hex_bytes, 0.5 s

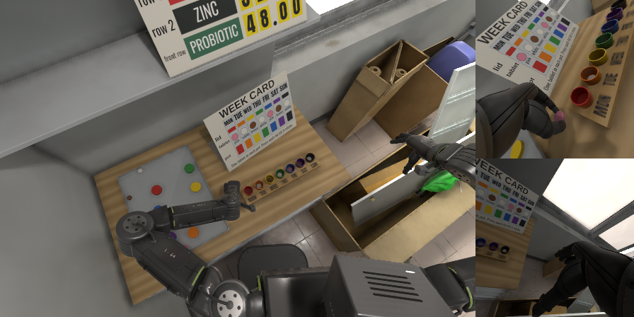R 473 638 273, 0 100 0, -5 0 100, 81, tips 13 -10 103, 18 89 104, 3 90 105, -11 90 102, -24 88 86. L -31 941 241, -1 100 -1, -2 -1 -100, 8, tips 13 -25 104, 13 -53 105, 5 -38 53, -9 -35 47, -18 -35 43. Base. Camera 1009, -2 92 39, 100 3 0

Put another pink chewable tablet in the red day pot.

7FB8008018008008000008008008008008008008008008008008008008008008009B075483D8138178E1FFF800800800800800800800800800800800800800800800800800800
